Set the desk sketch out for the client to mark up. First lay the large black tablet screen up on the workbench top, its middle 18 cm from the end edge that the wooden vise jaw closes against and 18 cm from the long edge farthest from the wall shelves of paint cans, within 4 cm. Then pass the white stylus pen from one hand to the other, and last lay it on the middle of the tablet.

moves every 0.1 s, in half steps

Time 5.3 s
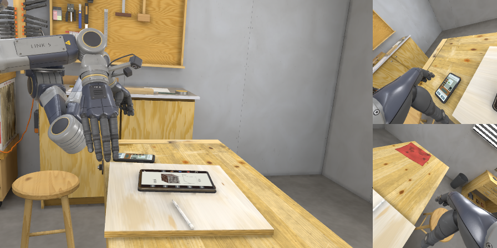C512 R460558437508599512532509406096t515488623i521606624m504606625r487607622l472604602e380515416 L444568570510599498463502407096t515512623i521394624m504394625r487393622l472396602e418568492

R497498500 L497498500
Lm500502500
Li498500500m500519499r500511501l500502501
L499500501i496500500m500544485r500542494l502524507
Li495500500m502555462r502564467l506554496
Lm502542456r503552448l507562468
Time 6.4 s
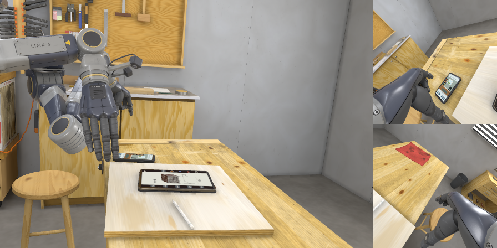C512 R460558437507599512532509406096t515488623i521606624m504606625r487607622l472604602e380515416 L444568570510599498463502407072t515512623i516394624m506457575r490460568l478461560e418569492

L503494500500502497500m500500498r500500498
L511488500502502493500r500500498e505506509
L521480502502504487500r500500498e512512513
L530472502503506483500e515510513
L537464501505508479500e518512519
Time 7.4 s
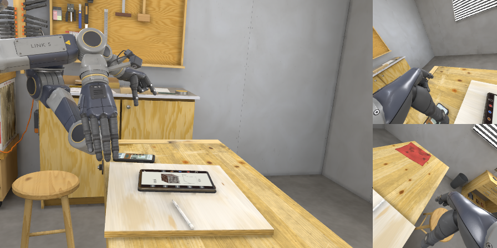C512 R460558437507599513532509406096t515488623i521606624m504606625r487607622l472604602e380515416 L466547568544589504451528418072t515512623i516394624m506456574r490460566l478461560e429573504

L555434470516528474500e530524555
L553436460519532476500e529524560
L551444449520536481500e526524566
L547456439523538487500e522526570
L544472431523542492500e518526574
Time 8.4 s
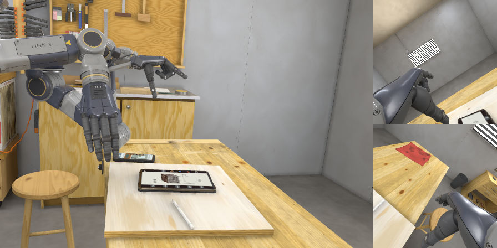C512 R460558437507599512532509406096t515488623i521606624m504606625r487607622l472604602e380515416 L488532526558581499419558490072t515512623i516394624m506456574r490460566l478461560e441581539

L488504377525538504500e520472533
L479516382528536506500e520466527
L475526392529532508500e521462522
L473536404529526508500e519460520
L474548420531522509500e518460522
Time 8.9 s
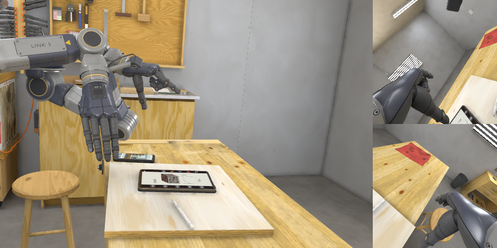C512 R460558437507599512532509406096t515488623i521606624m504606625r487607622l472604602e380515416 L483540497553585507418549529072t515512623i516394624m506456574r490460566l478461560e447571546

L475558436532518511500e516460520
L477566453532512514500e515460519
L481570471531506515500e512460519
L486570485529504514500e509462519
L490568498529500514500e508466517
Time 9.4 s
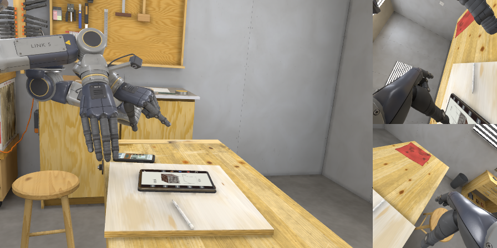C512 R460558437507599512532509406096t515488623i521606624m504606625r487607622l472604602e380515416 L478559489543585529416526547072t515512623i516394624m506456574r490460566l478461560e451560552

L491564508527496513500e507468513
L492558515525494512500e507470516
L495552521522494512500e504474513
L498544524520492509500e504474513
L498538524517492506500e503478509
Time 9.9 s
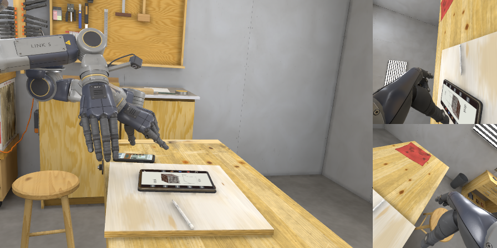C512 R460558437507599512532509406096t515488623i521606624m504606625r487607622l472604602e380515416 L477574495532580550411507545072t515512623i516394624m506456574r490460566l478461560e452552555

L498530524514494506500e501482507
L498522521511494506500e501486507
L498516516508494503500e501490504
L498510510506496503500e500494497
Le500500500
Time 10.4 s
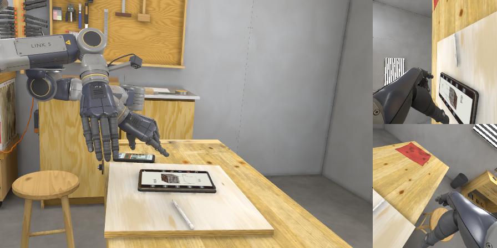C512 R460558437507599512532509406096t515488623i521606624m504606625r487607622l472604602e380515416 L477579500526577559409500541072t515512623i516394624m506456574r490460566l478461560e453548557

R497500500
hold
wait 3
L496498501
L494498500
hold
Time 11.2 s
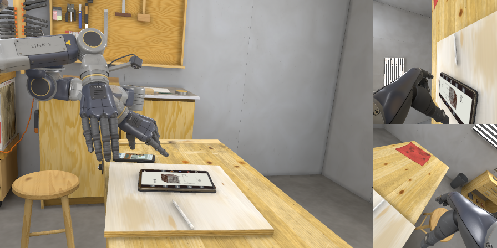C512 R460558437507599512532509406096t515488623i521606624m504606625r487607622l472604602e380515416 L477579500526577558409500541072t515512623i516394624m506456574r490460566l478461560e453548557

hold
hold
L499534501501500499500e500496503
L497570503e500502508
L497586503e497526506
L499584501e496538504
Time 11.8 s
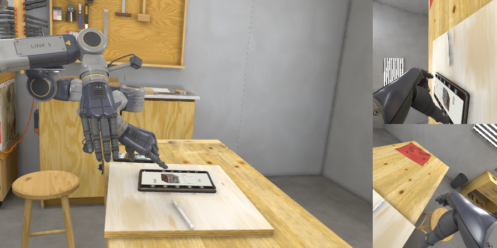C512 R460558437507599512532509406096t515488623i521606624m504606625r487607622l472604602e380516416 L477592500526576559409500541072t515512623i516394624m506456574r490460566l478461560e452550558

L500572506
L501560507
L501550510
L503542511
L504530516
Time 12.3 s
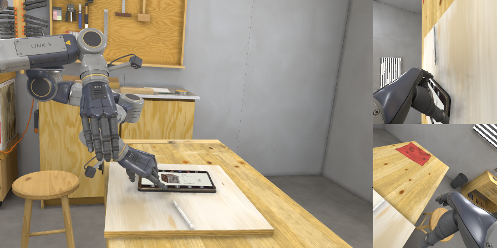C512 R460558437507599512532509406096t515488623i521606624m504606625r487607622l472604602e380515416 L478608502526576559409500541072t515512623i516394624m506456574r490460566l478461560e451559560

L506518521
L509510524
L515502527500498500500e497492523
L526498533500494500500e497490523
L537498539500488500500e497492523
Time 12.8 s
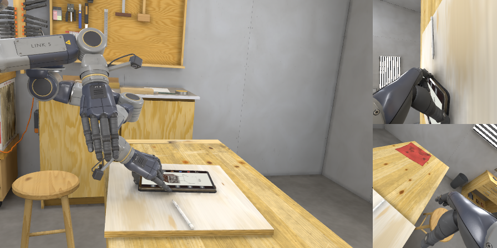C512 R460558437508599512532509406096t515488623i521606624m504606625r487607622l472604602e380515416 L482611509525577559408500539073t517514623i516394624m506456574r490460566l478461560e449558566

L548498548500484500500i499500500
L552498552501482499500t498498501
L552498555501482499500i498501500
L551498557500482500500t498497501
L549496558499482499500
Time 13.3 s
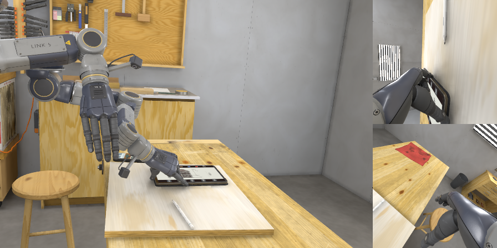C512 R460558437507599513532509406096t515488623i521606624m504606625r487607622l472604602e380516416 L495611522516576562403500525074t516514622i516394623m506456574r490460566l478461560e448558573

L548496559500482497500t498496501i497501500
L546496561501484499500t498496501i497502500
L542496559500484500500
L538496563500484500500t499496501i498503501
L531496565501486499500
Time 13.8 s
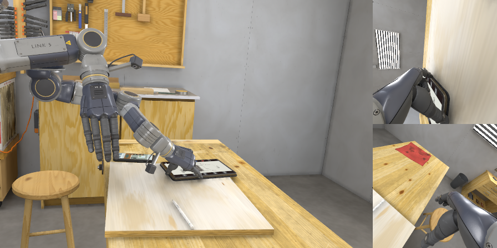C512 R460558437507599512532509406096t515488623i521606624m504606625r487607622l472604602e380516416 L507611537506577564401499511073t515513623i515392623m506456574r490460566l478461560e445558579

L522496559501490499500i498504501
L517496553500492497500t499497501e491490522
L511496550499492499500i499504501
L509496550500494500500i499504501
L506498547500496500500i499504501
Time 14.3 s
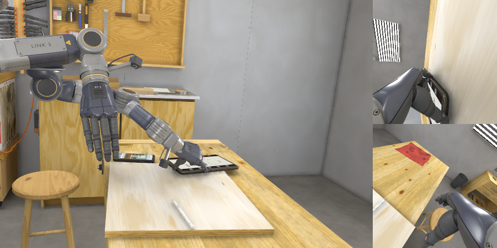C512 R460558437507599512532509406096t515488623i521606624m504606625r487607622l472604602e380515416 L512611552502577564400500503073t515513623i515394623m506456574r490460566l478461560e442557586

L504498548501496499500t500496501
L503500550501496499500i500504501
L503502550i500506502
L500502550500498500500t501495501i501507502
L500502550i500509503e484496524
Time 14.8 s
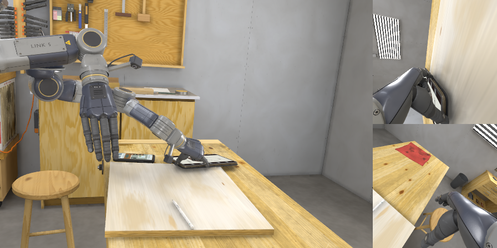C512 R460558437507599512532509406096t515488623i521606624m504606625r487607622l472604602e380515416 L513611565501576565400501501073t515513623i515394623m506456574r490460566l478461560e438557593

L499500548500498500500t500495502i500510503e485492522
L497500544500498497500i500511503
L496502534500498494500t499494502i499511503
L496504525500498492500i499511502
L496508525500498497500t500492502
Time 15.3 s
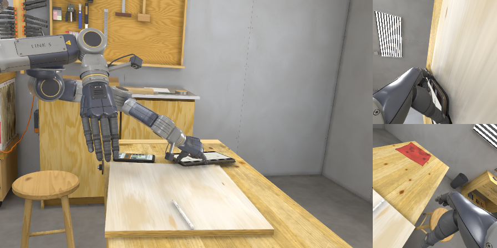C512 R460558437507599512532509406096t515488623i521606624m504606625r487607622l472604602e380516416 L514611575503576565400504500073t514515622i516398625m506456574r490460566l478461560e433557599

L498512527t501491502i498510502
L498516527498500504500t502490503i498510502
L498520530501498507500
L498520532500498506500t503492502
L496518537t504492502i501511503
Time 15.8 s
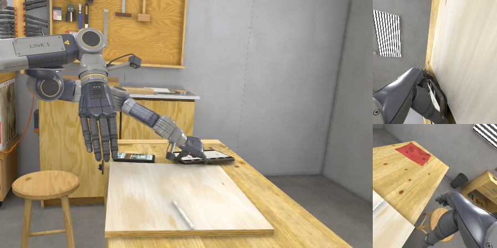C512 R460558436508599513532510406096t515488623i521606624m504606625r487607622l472604602e380516416 L514613581501576565400502500073t512515621i513398624m506456574r490460566l478461560e431557601

L496518542t504493502i502511503e485500514
L497516547t505494501i503512503e485498514
L499506548e484498515
L496504551e483498516
L494504552t501496501
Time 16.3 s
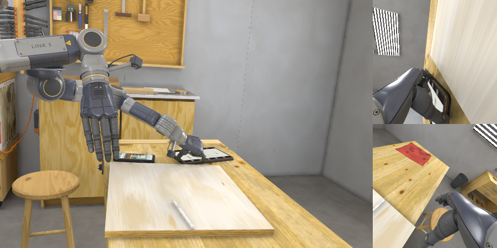C512 R460558437507599512532509406096t515488623i521606624m504606625r487607622l472604602e380516416 L514615592500576565400501500068t516511622i516401625m506456574r490460566l478461560e426556606

L496504554
L496504548
L496502540
L497498520
L497496503t500496501
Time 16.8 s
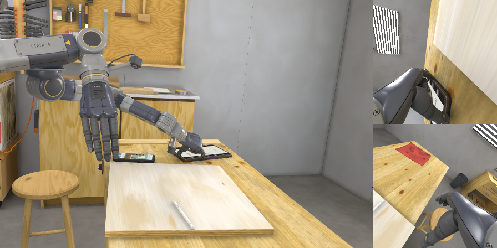C512 R460558437507599512532509406096t515488623i521606624m504606625r487607622l472604602e380516416 L514614602500576564400501500067t517511623i516401625m506456574r490460566l478461560e422556609

L497496494
L497496494500500500500t499497500
Li499507501
Li499505501
L497498500t500498501
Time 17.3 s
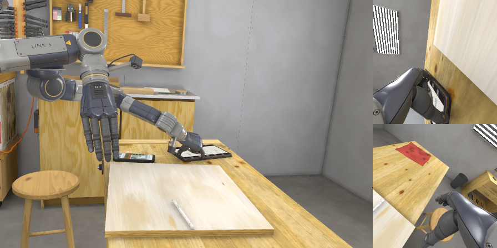C512 R460558437507599512532509406096t515488623i521606624m504606625r487607622l472604602e380516416 L514614601500576565400500500063t516509623i516405626m506456574r490460566l478461560e422556609

Lt500498501
Li499502500
hold
Lt501498500i499500500
Li500499500
L499498499
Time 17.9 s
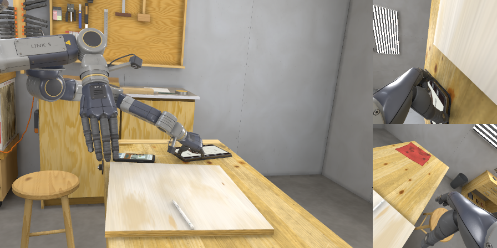C512 R460558437507599512532509406096t515488623i521606624m504606625r487607622l472604602e380516416 L514614601500576565400500499063t515508623i515405626m506456574r490460566l478461560e422556609

Lt501500500
Li501500500
Li501499500
Li500494499
Li500491498
hold
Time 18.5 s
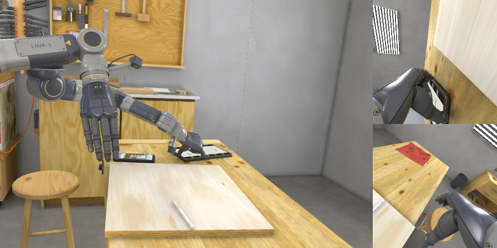C512 R460558437507599512532509406096t515488623i521606624m504606625r487607622l472604602e380516416 L514614601500576565400500499067t516508623i515397625m506456574r490460566l478461560e422556609

Lt500502501i500496499
Lt500503500
Lt499503500
hold
hold
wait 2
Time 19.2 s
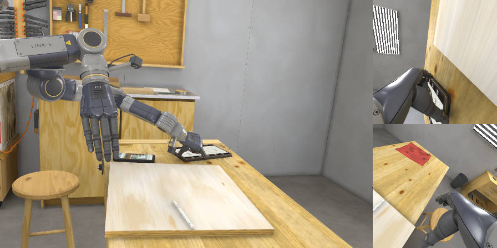C512 R460558437507599512532509406096t515488623i521606624m504606625r487607622l472604602e380516416 L514614601500576565400500499071t515512623i515395624m506456574r490460566l478461560e422556609

Ri498500500m500487500r500495501
Ri496500500m500461491r500472499l501485506
Ri495500500m501443468r501440477l505454502
Rm502453454r502441452l507437478
Ri498500500m502477460r505466447l506452454
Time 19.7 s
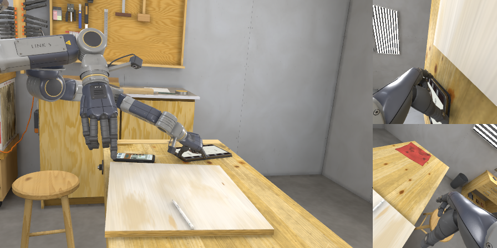C512 R460558437507599512532509406074t515488623i516605624m505549596r488548600l474558604e380516416 L514614601500576565400500499071t515512623i515395624m506456574r490460566l478461560e422556609

Rr503492468l504481457
Rm501499492r500499492l500500479
Rr500500498l501500496
R500504503499496499500t500506501i499494501m500500499r499500497l501500497 L496492496t500494501i500511501
R510516513497484497500t500512501i500489501 L496476487t500489501i500516500
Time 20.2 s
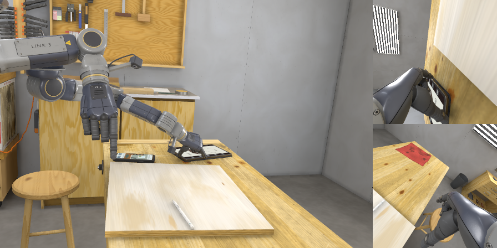C512 R461558437508599512533509406070t515489623i515604624m507544574r490540568l479538562e380516416 L514614601500576565400500499069t515511623i515398625m506456574r490460566l478461560e422555609

R521526522497474497500t500513501i500487501 L496456482t500488501i500515497e509478497
R525532526494468497500t500511498i500487494 L498436480t500489499i500514487e510464499
R527534529494466497500t500511492i500487487 L498428477499504501500t500489493i501512484e507460502
R529536531496466496500t501513484i501488483 L492432469491514503500t500487485i501510487
R529534531495466494500t500510485i501490488e513522505 L490442463486524502500t501489484i501509494
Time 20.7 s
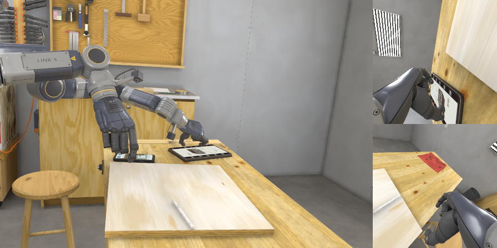C512 R468567444507599510559504419037t516510617i516580613m506544574r490540566l479539560e383522417 L514598595502578562400499504035t515490618i516423609m506456574r490460566l478461560e422547610

R526536530493464496500t501511490i501490495e510516505 L488458461482530501500t501490488i501508498
R526536530495464494500t500508497i500499500 L487474460480532499500t501489495
R529536528496466496500t500509497i501494497m500500498r500501499l500500499 L488478459480532502500t500498500i500501500l501500499
R530534529496466496500t500500499i501496500m499500500r500501500l500501500 L488478459480532502500t500493498i501508497m500500498r500499498l501500498
R530536529495464494500t500501499m500500501l500501500 L488478459480532502500t500499499i500501500m501500500r500499500l501500500
